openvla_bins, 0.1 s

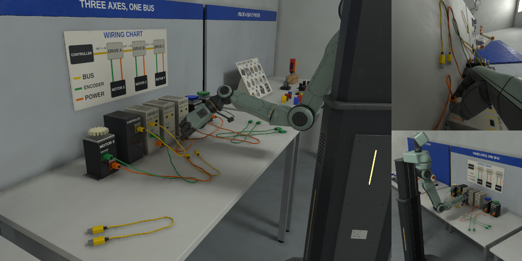R -51 25 1387, -58 58 57, -52 28 -81, 4, tips 20 39 148, 21 71 150, 8 54 75, -14 51 67. Base. Camera 521, 0 -95 -32

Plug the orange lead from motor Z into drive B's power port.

126 128 130 130 126 128 0 128 128 128 128 128 128 128 128 128 128 128 128 128 128 128
